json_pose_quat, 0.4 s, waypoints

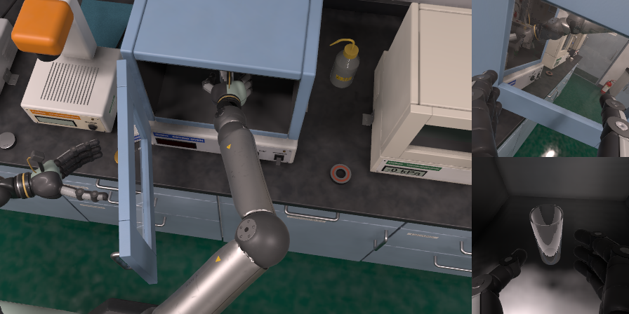R 809 -303 233, 85 17 -51, 20 -98 2, 61, tips 0 -40 145, 23 39 147, 0 38 146, -23 39 147. L 464 -46 294, 39 -91 -12, -87 -41 28, 126, tips 0 76 145, 23 -74 147, 0 -74 147, -23 -74 147. Camera 93 -435 1378, 39 6 -92, 15 -99 0
{"right": {"position": [0.809, -0.303, 0.233], "rotation": [0.043, -0.863, -0.092, -0.494], "gripper": 0.061, "thumb": [0.000, -0.040, 0.145], "index": [0.023, 0.039, 0.147], "middle": [0.000, 0.038, 0.146], "ring": [-0.023, 0.039, 0.147]}, "left": {"position": [0.464, -0.046, 0.294], "rotation": [0.438, 0.678, -0.318, 0.497], "gripper": 0.126, "thumb": [0.000, 0.076, 0.145], "index": [0.023, -0.074, 0.147], "middle": [0.000, -0.074, 0.147], "ring": [-0.023, -0.074, 0.147]}}

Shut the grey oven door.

{"right": {"position": [0.705, -0.375, 0.216], "rotation": [0.026, -0.905, -0.061, -0.421], "gripper": 0.062, "thumb": [0.000, -0.041, 0.145], "middle": [0.000, 0.039, 0.147]}, "left": {"position": [0.439, -0.079, 0.382], "rotation": [0.367, 0.687, -0.480, 0.404]}}
